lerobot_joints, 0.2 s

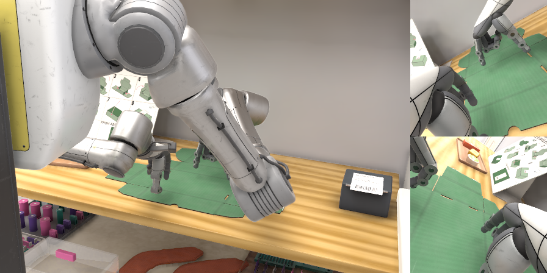R joints 20 30 -12 101 57 -80 -33, 610 -260 44, 0 1 -100, 52 86 1, 74, tips 9 -10 133, 17 112 134, 6 47 80, -11 43 71. L joints 46 6 -88 103 -1 -98 104, 467 -157 51, 14 -9 -99, -99 -1 -14, 31, tips 14 -18 123, 16 -83 124, 7 -47 80, -11 -44 71. Torso joints 829. Base. Camera -566 -444 540, 93 16 -31, 18 -98 3
{"right_j1.pos": 19.8, "right_j2.pos": 30.4, "right_j3.pos": -12.1, "right_j4.pos": 100.9, "right_j5.pos": 57.4, "right_j6.pos": -79.7, "right_j7.pos": -33.5, "right_grip.pos": 71, "right_thumb_x.pos": 8.7, "right_thumb_y.pos": -10.1, "right_thumb_z.pos": 133.0, "right_index_x.pos": 16.8, "right_index_y.pos": 112.3, "right_index_z.pos": 133.9, "right_middle_x.pos": 6.4, "right_middle_y.pos": 47.0, "right_middle_z.pos": 80.3, "right_ring_x.pos": -10.8, "right_ring_y.pos": 43.0, "right_ring_z.pos": 71.1, "left_j1.pos": 46.1, "left_j2.pos": 6.3, "left_j3.pos": -88.3, "left_j4.pos": 103.0, "left_j5.pos": -1.1, "left_j6.pos": -98.2, "left_j7.pos": 104.1, "left_grip.pos": 30, "left_thumb_x.pos": 14.3, "left_thumb_y.pos": -18.1, "left_thumb_z.pos": 122.9, "left_index_x.pos": 16.4, "left_index_y.pos": -83.0, "left_index_z.pos": 124.0, "left_middle_x.pos": 6.6, "left_middle_y.pos": -47.0, "left_middle_z.pos": 80.3, "left_ring_x.pos": -11.0, "left_ring_y.pos": -43.6, "left_ring_z.pos": 71.4, "t1.pos": 828.7, "forward.pos": 0.0, "left.pos": 0.0, "turn_left.pos": 0.0}

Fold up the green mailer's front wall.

{"right_j1.pos": 19.8, "right_j2.pos": 30.3, "right_j3.pos": -12.2, "right_j4.pos": 101.0, "right_j5.pos": 57.3, "right_j6.pos": -79.7, "right_j7.pos": -33.3, "right_grip.pos": 71, "right_thumb_x.pos": 8.8, "right_thumb_y.pos": -9.9, "right_thumb_z.pos": 133.1, "right_index_x.pos": 16.8, "right_index_y.pos": 112.3, "right_index_z.pos": 133.9, "right_middle_x.pos": 6.5, "right_middle_y.pos": 47.4, "right_middle_z.pos": 80.8, "right_ring_x.pos": -10.8, "right_ring_y.pos": 43.0, "right_ring_z.pos": 71.1, "left_j1.pos": 46.1, "left_j2.pos": 6.3, "left_j3.pos": -88.3, "left_j4.pos": 102.9, "left_j5.pos": -1.1, "left_j6.pos": -98.1, "left_j7.pos": 104.1, "left_grip.pos": 30, "left_thumb_x.pos": 13.9, "left_thumb_y.pos": -18.1, "left_thumb_z.pos": 123.0, "left_index_x.pos": 16.4, "left_index_y.pos": -82.2, "left_index_z.pos": 124.0, "left_middle_x.pos": 7.0, "left_middle_y.pos": -46.7, "left_middle_z.pos": 81.0, "left_ring_x.pos": -11.0, "left_ring_y.pos": -43.0, "left_ring_z.pos": 71.1, "t1.pos": 828.7, "forward.pos": 0.0, "left.pos": -0.1, "turn_left.pos": 0.0}
